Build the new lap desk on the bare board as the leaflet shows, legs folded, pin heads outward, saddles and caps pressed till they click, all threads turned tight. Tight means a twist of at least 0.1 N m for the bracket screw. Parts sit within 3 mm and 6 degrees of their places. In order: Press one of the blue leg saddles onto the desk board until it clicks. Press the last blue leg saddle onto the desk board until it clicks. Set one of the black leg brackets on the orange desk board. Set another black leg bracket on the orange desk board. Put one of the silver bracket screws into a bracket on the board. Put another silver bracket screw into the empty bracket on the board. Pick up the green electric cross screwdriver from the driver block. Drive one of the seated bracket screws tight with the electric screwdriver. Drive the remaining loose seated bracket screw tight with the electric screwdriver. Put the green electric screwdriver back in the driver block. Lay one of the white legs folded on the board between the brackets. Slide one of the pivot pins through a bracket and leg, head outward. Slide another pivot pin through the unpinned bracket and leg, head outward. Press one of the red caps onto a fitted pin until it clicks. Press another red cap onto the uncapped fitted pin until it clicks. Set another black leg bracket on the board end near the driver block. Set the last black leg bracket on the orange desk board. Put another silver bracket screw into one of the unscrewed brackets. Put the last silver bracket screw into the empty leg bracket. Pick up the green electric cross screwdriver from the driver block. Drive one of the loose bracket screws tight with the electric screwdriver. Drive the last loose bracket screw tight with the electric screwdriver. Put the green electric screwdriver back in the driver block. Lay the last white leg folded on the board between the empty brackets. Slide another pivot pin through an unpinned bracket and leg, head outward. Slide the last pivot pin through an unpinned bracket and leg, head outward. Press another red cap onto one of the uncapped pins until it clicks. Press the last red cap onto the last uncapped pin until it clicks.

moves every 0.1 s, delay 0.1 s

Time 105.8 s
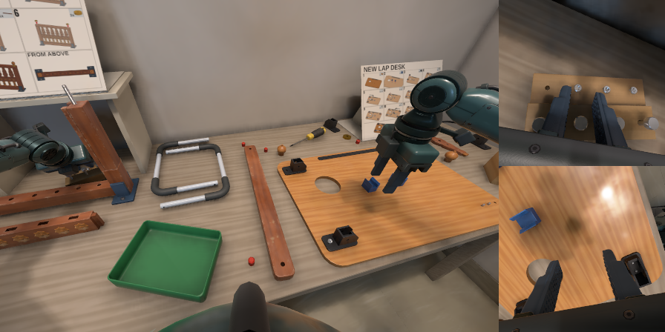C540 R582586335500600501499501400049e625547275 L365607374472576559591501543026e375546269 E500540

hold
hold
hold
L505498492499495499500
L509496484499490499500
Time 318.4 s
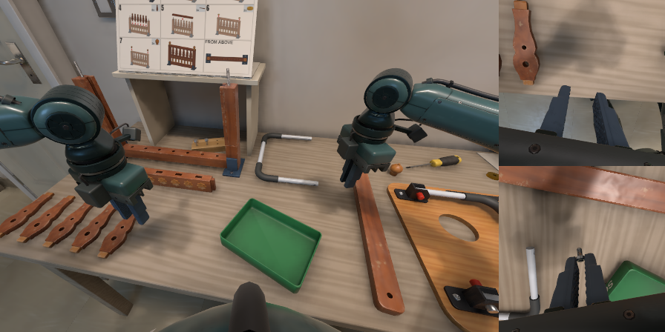C540 R560585333500600500513500401009e614542287 L445585309499600500595501468028e376528271 E500540

B492458474
B492458473
B493458473
B493459474
B492459475
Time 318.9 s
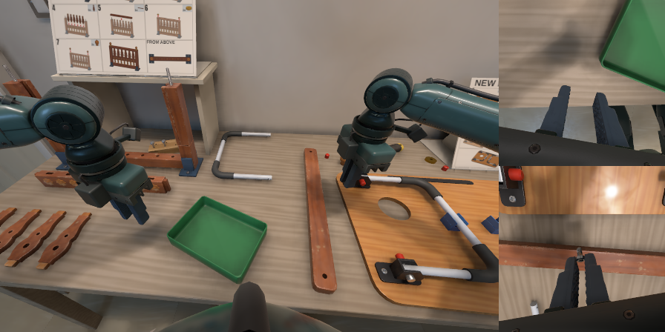C540 R560585333500600500513500401009e614542287 L445585309499600500595500468028e376528271 E500540

B492460475
B493460475
B493461475
B493462476
B493463477
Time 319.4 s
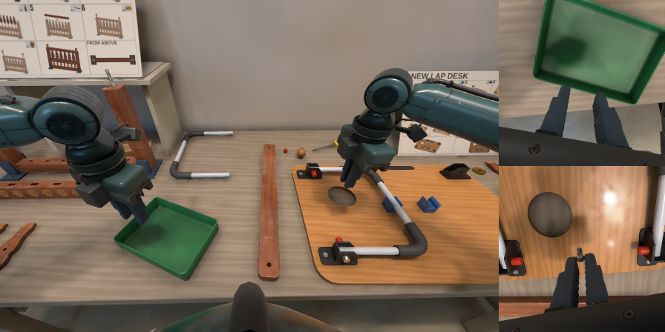C540 R560585333500600500513500401009e614542287 L445585308499600500595501468028e376528271 E500540

B493463478
B494465478
B494466478
B494467479
B494468481
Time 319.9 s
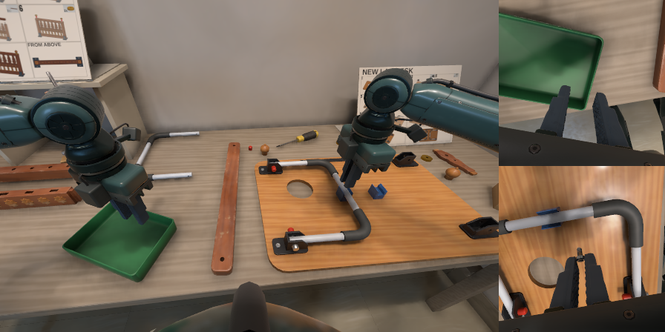C540 R560585333500600500513500401009e614542287 L445585309499600500595500468028e376528272 E500540

B495470481
B495472482
B495473483
B496475484
B496476485
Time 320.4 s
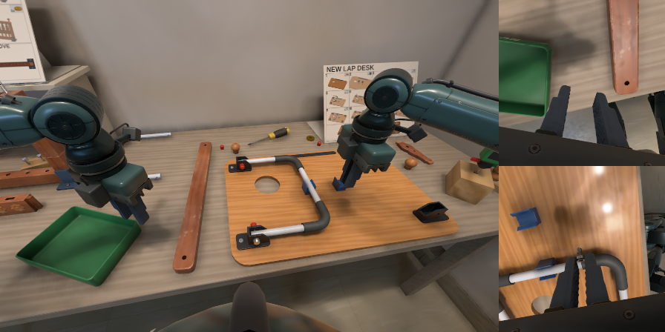C540 R560585334500600500513500401009e615542287 L445585309499600500595500468028e377528272 E500540

B496478487
B496480488
B497482488
B498484489
B498486491
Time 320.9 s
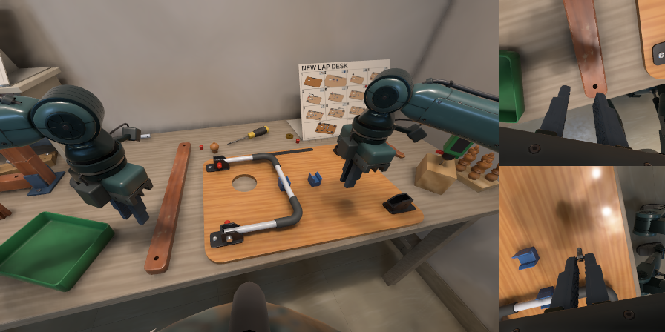C540 R560585334500600501513500401009e616542287 L445585309499600500595501468028e377528272 E500540

B498488493
B498490494
B499492495
B499494496
B499496497
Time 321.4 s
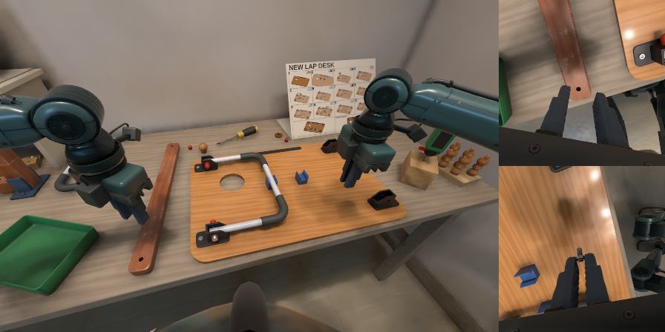C540 R560585334500600500513500401009e616542286 L445585309499600500595501468028e378528272 E500540

hold
hold
hold
R519502498499500508500
R538505496497500516500
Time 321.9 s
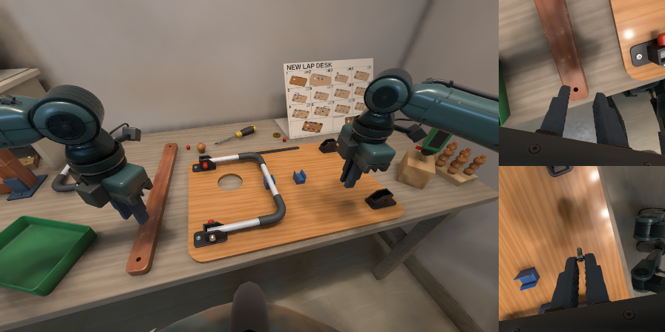C540 R561585333500600500514500401009e617542286 L445585309500600500595500468028e379528272 E500540

R548507494496501520500
R547508495497501519500
R546509497497500519500
R544512499497500519500
R541514502498500519500
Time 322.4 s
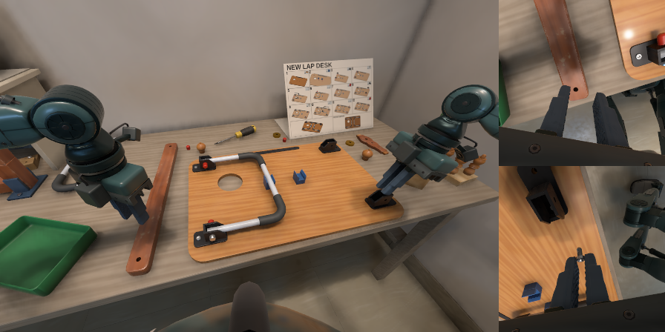C540 R585589331465594495513499401009e629546266 L445585309500600500595500468028e378528272 E500540

R537516504498501518500
R531518507498500519500
R524518508498500518500
R513512506499500511500
hold
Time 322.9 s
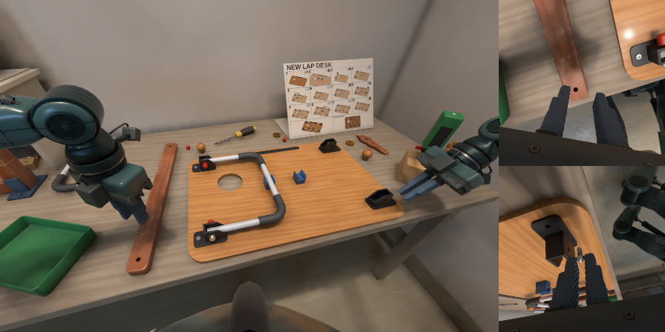C540 R601598334436577492513500401009e630551263 L445585309500600500595500468028e378528272 E500540

R500500500
R500500500
R500501502
R499507511
R499513520501500500500e490504521
